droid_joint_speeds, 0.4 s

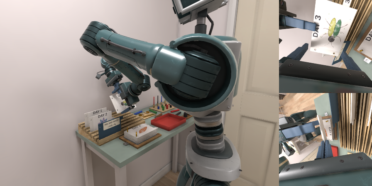R joints 102 45 -109 82 -50 99 -31, 426 -233 236, -52 24 -82, 74 -35 -58, 2. L joints 110 -12 -117 110 39 -70 29, 406 -157 207, 74 -35 -58, -52 25 -82, 110. Torso joints 480. Base. Camera 62 627 452, 27 -93 -23, -96 -28 -1

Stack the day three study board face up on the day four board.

[0.00, 0.00, 0.00, 0.00, 0.00, 0.00, 0.00, 1.00, -0.07, -0.02, -0.06, -0.13, -0.03, 0.08, -0.05, 0.11, 0.000, 0.000, 0.000, 0.000]
